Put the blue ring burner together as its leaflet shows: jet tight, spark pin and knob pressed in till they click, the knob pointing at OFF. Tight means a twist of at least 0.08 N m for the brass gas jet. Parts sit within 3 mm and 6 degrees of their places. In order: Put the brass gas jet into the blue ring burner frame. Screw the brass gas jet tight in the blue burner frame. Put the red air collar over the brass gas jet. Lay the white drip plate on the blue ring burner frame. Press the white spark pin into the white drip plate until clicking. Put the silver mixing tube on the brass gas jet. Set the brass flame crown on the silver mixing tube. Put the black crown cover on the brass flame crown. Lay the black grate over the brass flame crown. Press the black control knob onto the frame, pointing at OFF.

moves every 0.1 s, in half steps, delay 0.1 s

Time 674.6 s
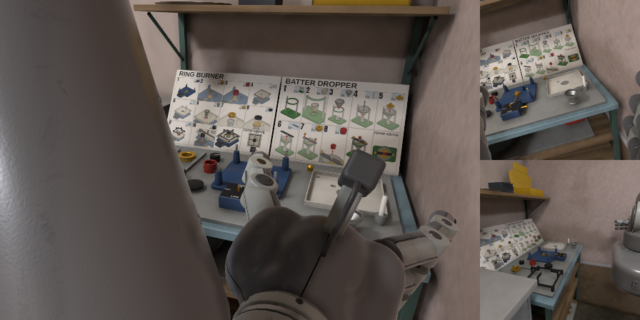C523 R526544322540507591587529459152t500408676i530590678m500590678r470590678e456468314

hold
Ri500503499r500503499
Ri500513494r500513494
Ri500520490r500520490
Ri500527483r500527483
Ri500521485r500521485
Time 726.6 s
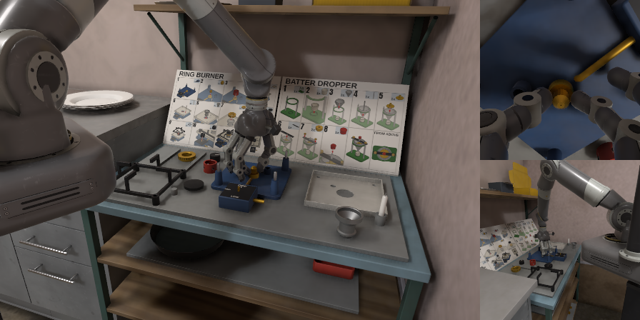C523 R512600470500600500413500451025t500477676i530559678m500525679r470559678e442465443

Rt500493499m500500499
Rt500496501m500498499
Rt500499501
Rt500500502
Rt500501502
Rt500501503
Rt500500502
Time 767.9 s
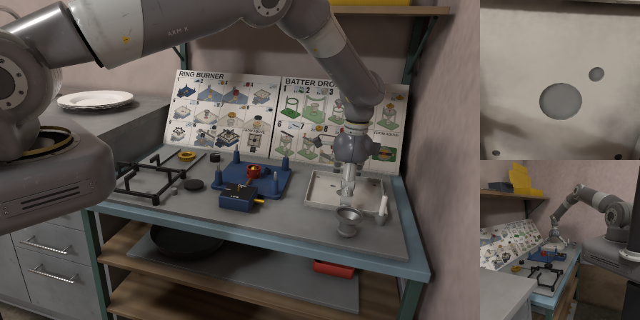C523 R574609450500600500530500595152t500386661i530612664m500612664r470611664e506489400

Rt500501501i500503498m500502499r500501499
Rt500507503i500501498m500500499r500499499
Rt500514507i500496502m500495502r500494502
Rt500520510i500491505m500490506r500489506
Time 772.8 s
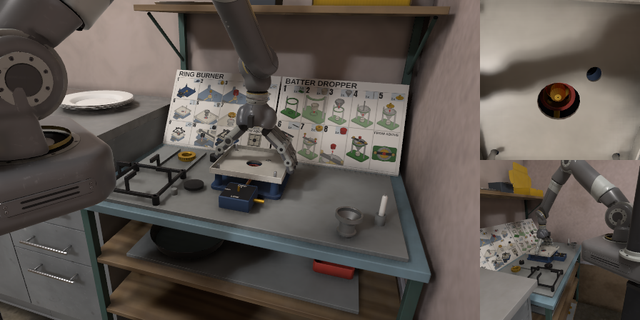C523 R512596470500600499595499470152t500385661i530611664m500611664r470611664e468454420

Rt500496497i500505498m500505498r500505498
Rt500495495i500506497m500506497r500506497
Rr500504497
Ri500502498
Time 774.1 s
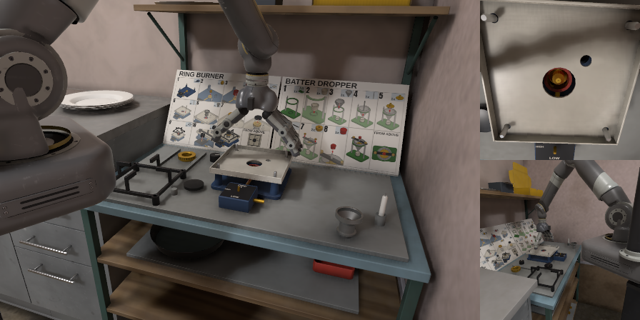C523 R512582470501600499595499470152t500380656i530618660m500618660r470619660e463447414

hold
hold
hold
Rt500501501i500501500m500499501
Rt500507507i500502499m500492506r500501499
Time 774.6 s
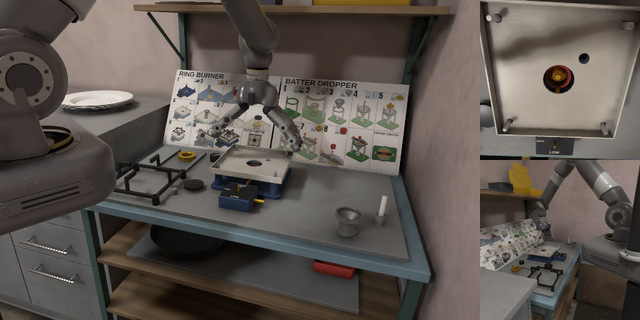C523 R512581470500600499595499470152t500381656i530619660m500618660r470619660e463447414

Rt500517514i500501500m500482512r500503499
Rt500524517m500476515r500504498
Rt500521514i500504498m500480512r500501500
Rr500502499
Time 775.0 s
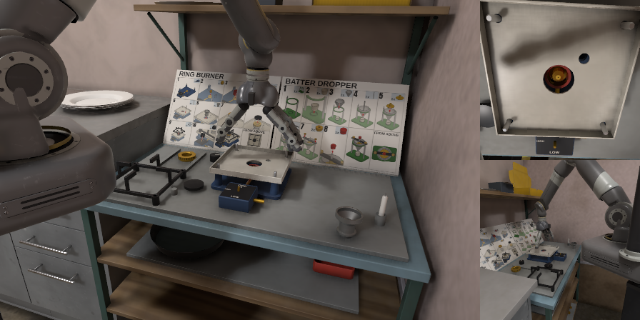C523 R512581470500600499595499470152t500403673i530623658m500594676r470623658e463447414

Ri500503498
hold
hold
R508498494500506500500t500509500m500491500
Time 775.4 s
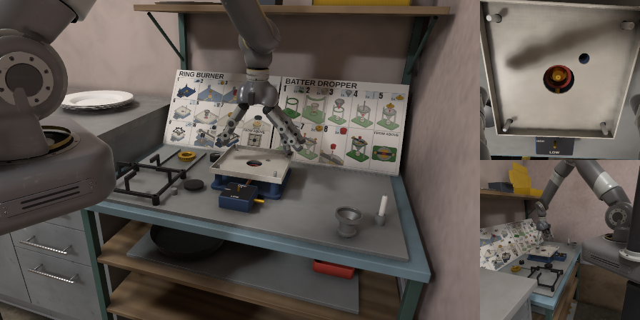C523 R512581470500600499595499470152t500407676i530624657m500591678r470625657e463447414

R522498484501512498500t500512500m500487500
R541498467499520496500t500511500m500489500
R560496453500528494500t500509500m500489500
R573494445500534494500t500508500m500489500e518500480
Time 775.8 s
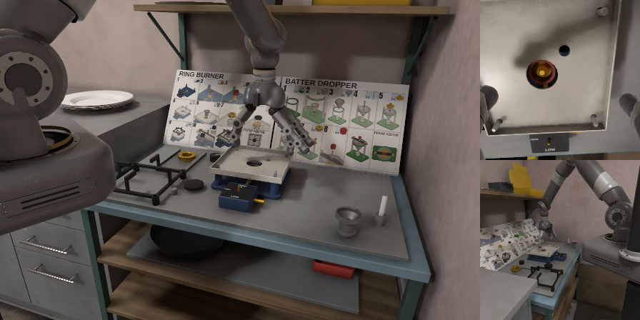C523 R523580461504600499588496453128t500422676i530624657m500573678r470625657e464447413

R579494440500536492500t500507500m500489500
R581496439500538492500t500506500m500489500
R581494439503538490500t500507499m500488500
R581494439503538490500t500507499m500488500
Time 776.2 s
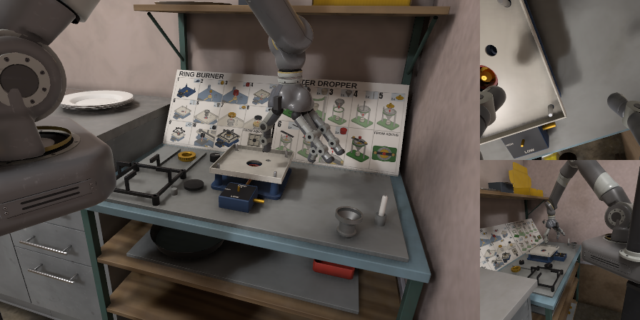C523 R539579450508600498573493432109t500429676i530624657m500561678r470625657e469448409

R582494437503538490500t500508499m500488500
R582494437503540490500t500509500m500488500
R581494439503538490500t500509500m500488500
R581494439505538491500t500510500m500488500
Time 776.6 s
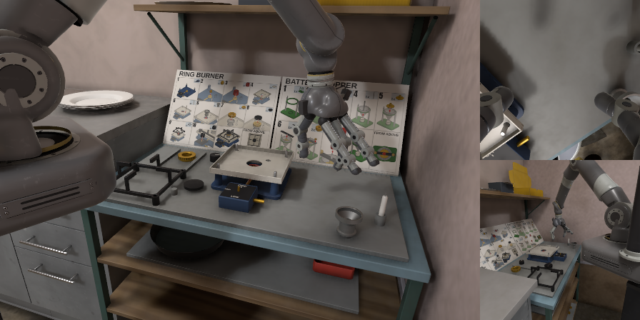C523 R557578436514599497549490413085t500438676i530624657m500546678r470625657e474450407

R581494439505538489500t500510500m500488500
R581494439505538489500t500510500m500488500
R579494440505536489500t500510500m500488500
R574496441505534491500t500512500m500489500
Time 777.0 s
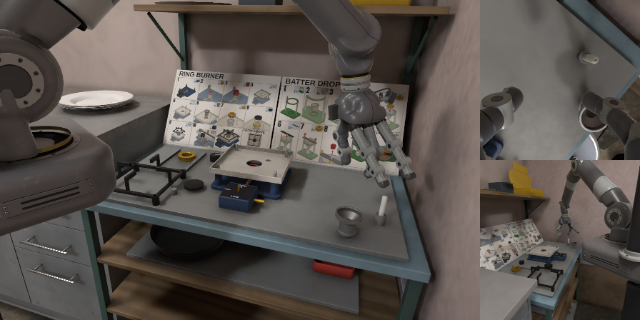C523 R577577420520598496517492402056t500451676i530624657m500530678r470625657e481455405

R565500451505530491500t500512500m500494500
R540512470504518493500t500512500m500497500e522516490
R514522489501506496500t500512500e517512493
R502514499501502498500t500512500m500499500e506506500
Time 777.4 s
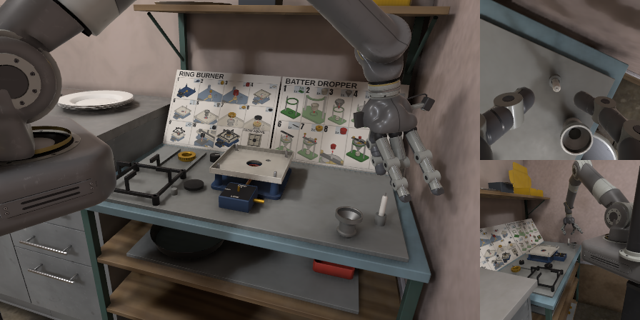C523 R584579415523597495505494400037t500465676i530624657m500525678r470625657e486459403

R499504502t500502500m500495499
Rt500508498i500496504m500484495r500497502
Rt500502500i500501500m500499500r500500499
R500502500t500509498i500497503m500493498r500498502
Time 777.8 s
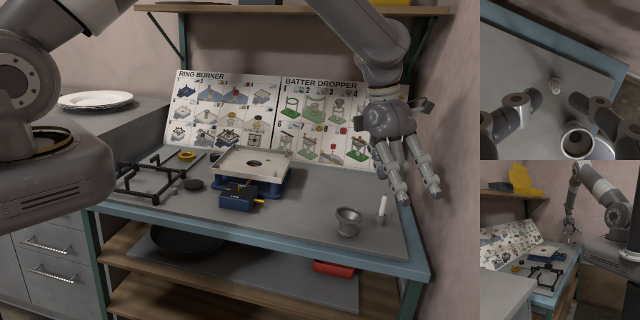C523 R584580415523597496505494400023t500471675i530624658m500518676r470623658e486459404

R499514502t500503500i500501499m500509502r500502498
R501530504
R501546504t500499501
R502550501i500502498m500503501
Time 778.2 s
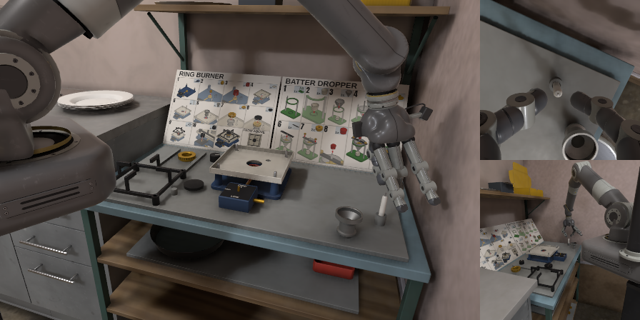C523 R584586415523597496505494400027t500473675i530623659m500524678r470620661e488462405

R501540498r500503497
R500526500i500503497r500503497
R498512499r500506495
hold
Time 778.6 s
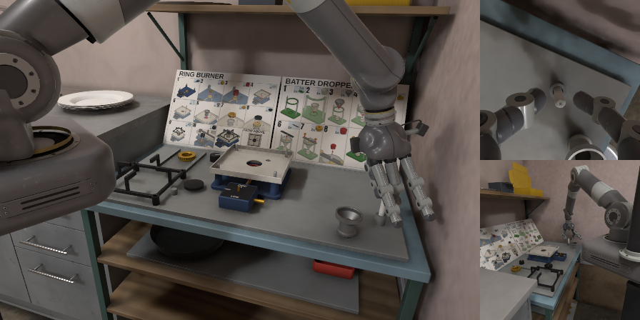C523 R584592415523597496505494400029t500473676i530622659m500525678r470620661e490466406

Rr500505496
R500500500r500503497
Rt500504500i500502498m500496500
Rt500505500m500495500
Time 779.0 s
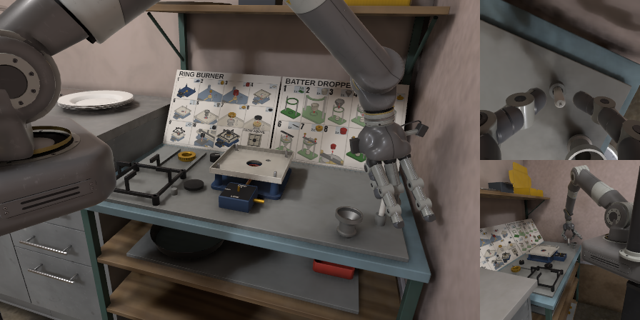C523 R584592415523597496505494400027t500474676i530622659m500524678r470624657e490465406

Rt500505500m500495500
Rt500505500i500503497m500495500
Rt500505500m500495500
Rt500505500m500495500
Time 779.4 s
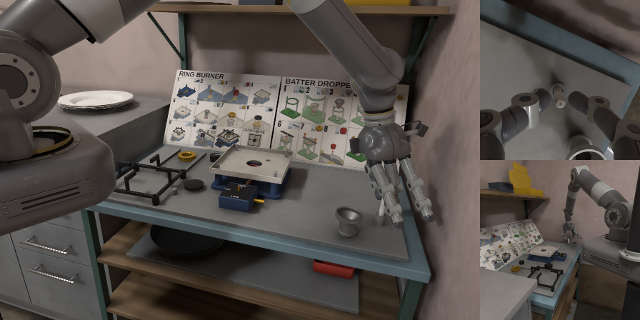C523 R584592415523597496505494400013t500480676i530621660m500517678r470625657e490465406

Rt500505500m500495500
Rt500505500m500495500
Rt500503499m500494498r500499501
Rt500511495i500501499m500480491r500494505
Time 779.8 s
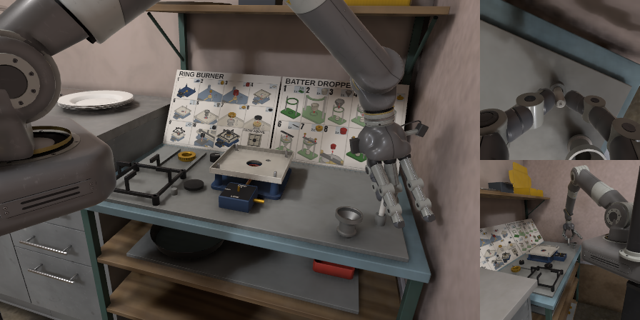C523 R584592415523597496505494400008t500483676i530621661m500515679r470625657e490465406

Rt500520490i500497502m500468482r500493506
Rt500523488i500494505m500465479r500492506
R500496500t500523489i500493505m500464480r500492506
R500484500i500495503r500492506
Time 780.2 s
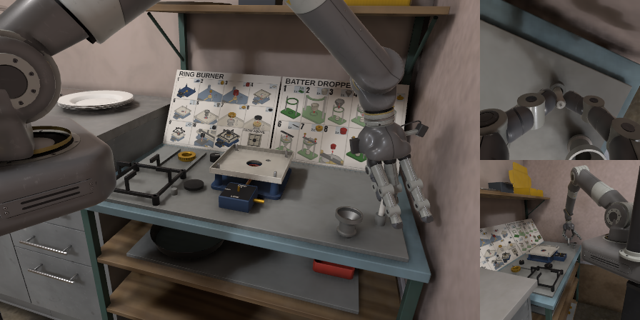C523 R585592415523597496505494400005t500485675i530612668m500513678r470614665e490465406

R497470503500498500500i500496503r500492505
R483458516499492502500i500493504r500492505
R463452533499484502500r500492505
R443458556499476502500i500497502r500492505
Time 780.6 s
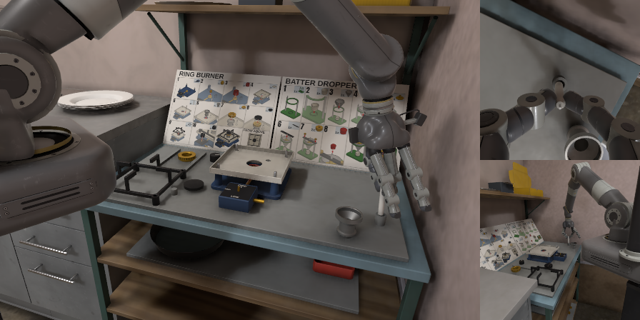C523 R581584419523597497512494401005t500485675i530605672m500513678r470606671e485459405

R430470567499470504500i500495502r500492504
R424478573499466504500i500496502r500493503
R424478573499466502500m500465480r500494502
R424476573501466502500i500496502r500496502
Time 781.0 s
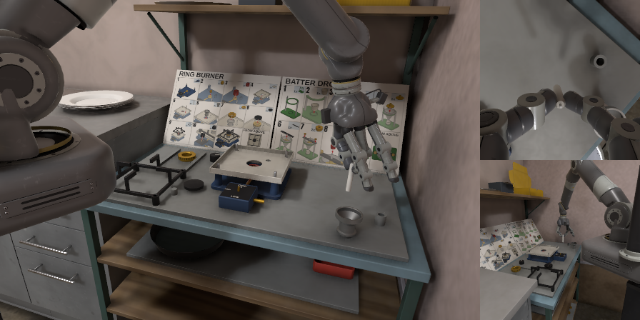C523 R564578435522598502536494407005t500485675i530601674m500513678r470596675e475450406

R424476571501466502500e464470493
R424478571499466502500e466474494
R424478573499466502500
R424478573501466502500i500498501
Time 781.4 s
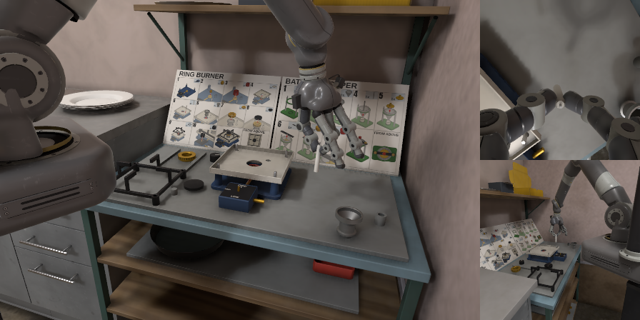C523 R547573451520598508559494419005t500485675i530597675m500513678r470594676e467444406

R424478571502466501500
R424478571500466500500
R424480571500468500500
R438486561502470499500
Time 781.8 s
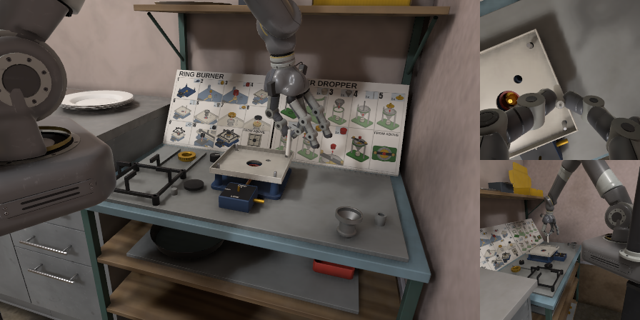C523 R529568469518597514579494439005t500485675i530596676m500513678r470594676e459440406

R451496546502474499500
R468508530502484501500
R480520519
R491530510
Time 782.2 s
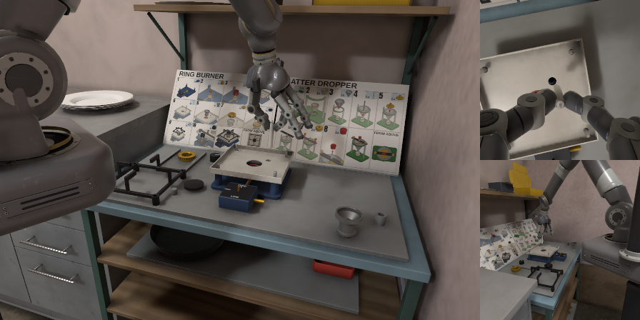C523 R522570475517597516585494448005t500485675i530596676m500513678r470594676e457440408

R498532501
R500530500500500500500
R500524500
R500514500
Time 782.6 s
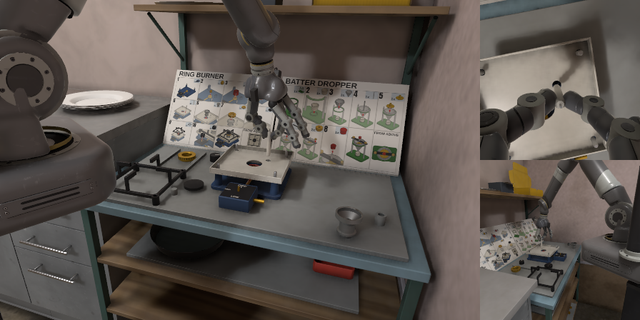C523 R522576475516597516585494448005t500485675i530596676m500513678r470594676e460443411

hold
R501500498
hold
hold
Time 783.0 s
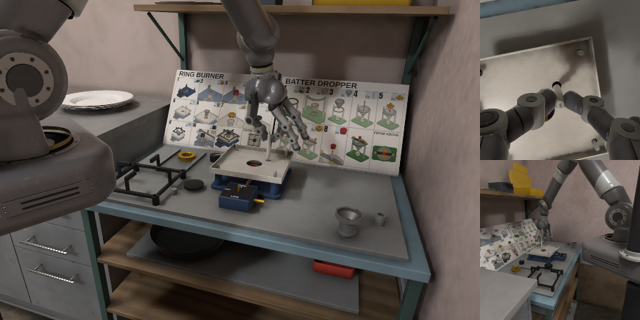C523 R522577475516597516585494448005t500485675i530596676m500513678r470594676e460443411

R502504501
R501510502499500498500
R499514502
R500514500500500500500
R501516498
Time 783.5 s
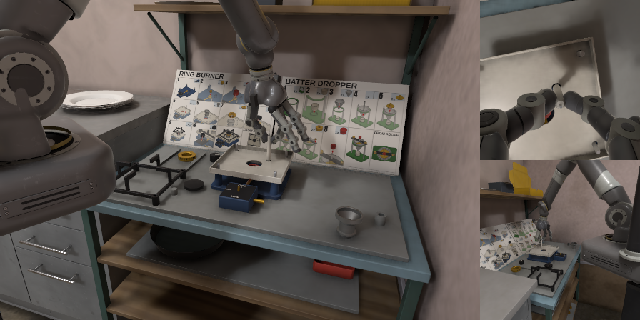C523 R522579475517597516585493448005t500485675i530596676m500513678r470594676e460445412

R501522498
R498524501
R498522501
R498520499
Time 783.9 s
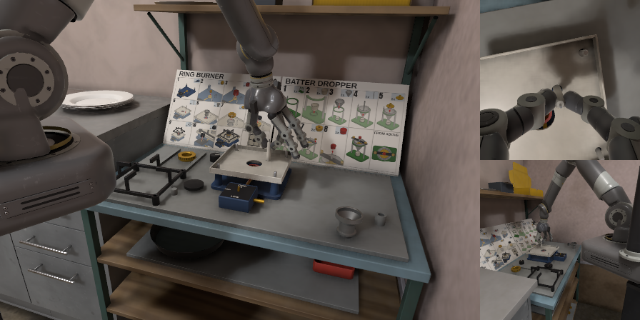C523 R522584475517597516585494448005t500485675i530596676m500513678r470594676e462447414

R501518498
R500516500
R500516500
R501518498
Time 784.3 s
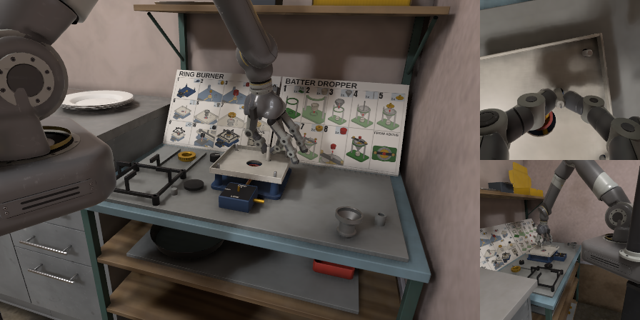C523 R522587475517597516585494448005t500485675i530596676m500513678r470594676e463448416

R501518498
R499520498
R498522499
hold
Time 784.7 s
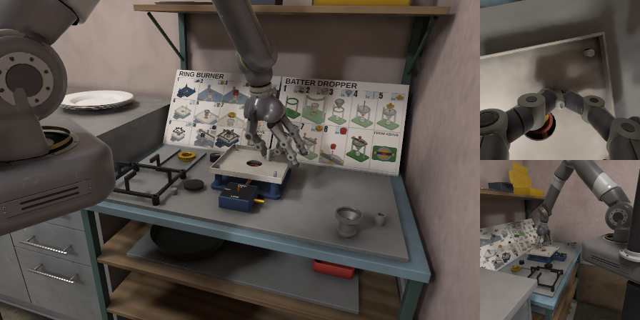C523 R522590475517597516585494448004t500485675i530596676m500513677r470594676e464449417

R499512498
R499508498
R499504498
R500500500
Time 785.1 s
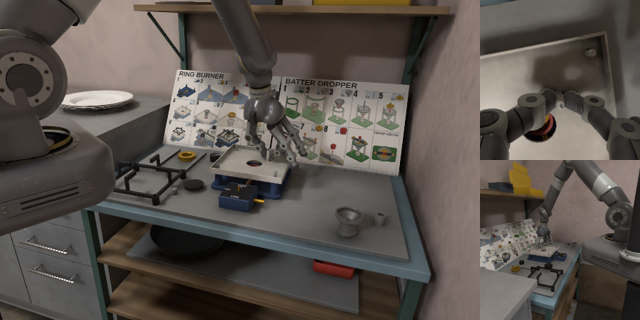C523 R522590475517597516585494448004t500485675i530596676m500513677r470594676e464449416

R500498500
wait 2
Rt500511495m500481491
Rt500501500m500499500
Rt500499500m500501500
Rt500498500m500502500
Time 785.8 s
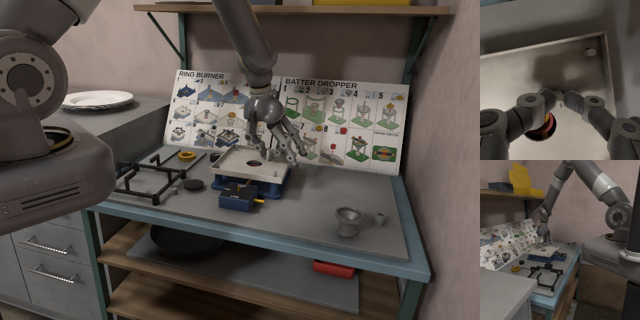C523 R522589475517597516585494448009t500483675i530596676m500516678r470594676e464449416

Rt500496499m500503499
Rt500492500i500508496m500508500r500509496
Rt500482500i500517490m500517500r500519490
Rt500477501i500521487m500522501r500522486
Rt500475500i500518487m500524500r500518487
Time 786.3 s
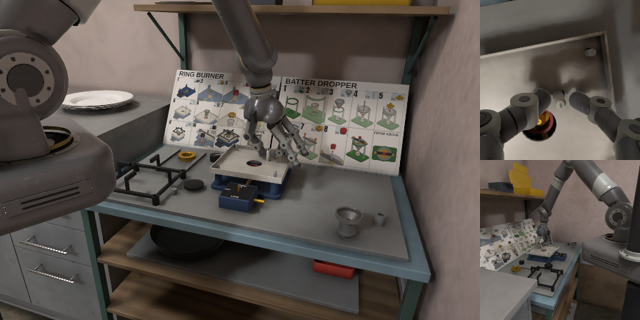C523 R522589475517597516585494448040t500467676i530611668m500531678r470611668e464449416

Rt500483500i500512491r500512491
Ri500507494r500507494
Rr500504497
Ri500502498
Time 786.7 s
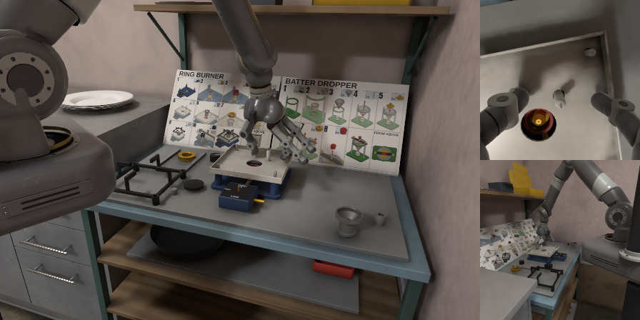C523 R522589475517597516585494448072t500452676i530623659m500547678r470622659e464449416

Rr500504496
R500492500r500503497
R500480500
R502464492r500504496
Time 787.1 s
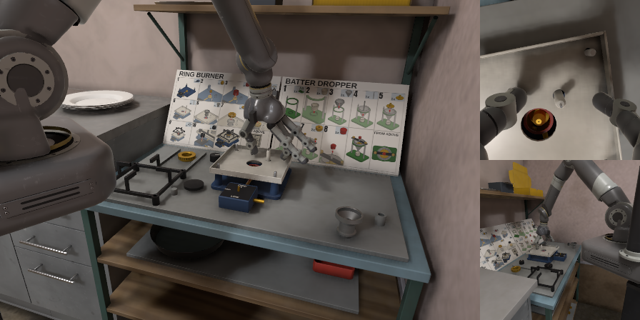C523 R522587475517597516585494448073t500451676i530624657m500547678r470622659e463448416

R508448481r500504496
R522450461501506498500
R534470435503514497500
R543492419505520497500r500503497
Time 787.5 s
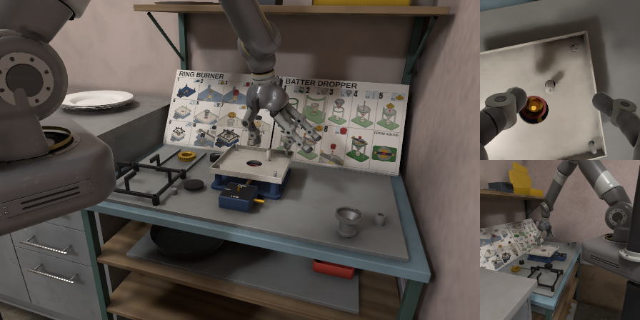C523 R525578469519597516583493445073t500451676i530624657m500547678r470622659e460442408

R550502411507520496500
R550506409507520496500r500503497e523488451
R549506406506520495500r500505496
R549506408506518495500
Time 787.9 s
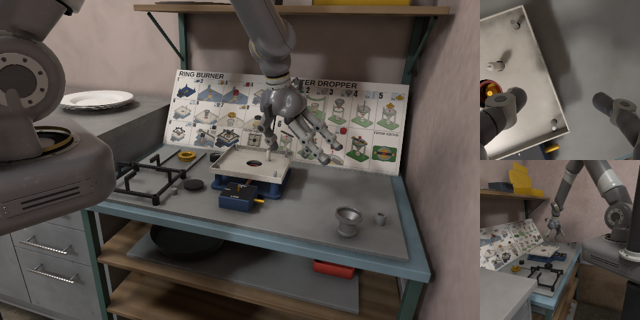C523 R538579447525595518572494431073t500451676i530624657m500547678r470622659e465440398

R548506410507518496500r500503497
R548506410507518498500
R550506409507518496500
R549508408507518496500
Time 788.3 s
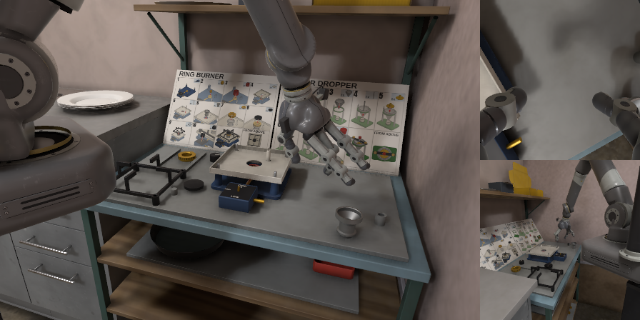C523 R547580429529594519563496423073t500451676i530624657m500547678r470625656e471439387

R549508408507518496500
R547506412507518496500
R545506420507518496500
R532512441505512497500
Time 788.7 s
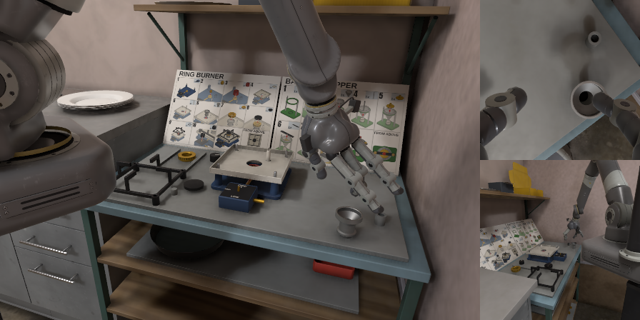C523 R558582409535592520552499414073t500451676i530624657m500547678r470625656e477441374

R516522469502506499500
R504520493
R500510500
hold
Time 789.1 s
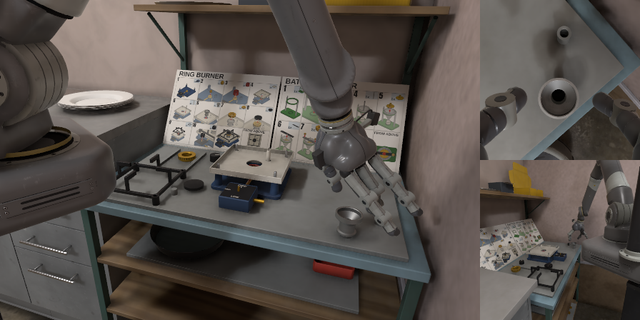C523 R561585403536591520548500412073t500451676i530624657m500547678r470625656e480443370

hold
hold
R498512499
R496526499
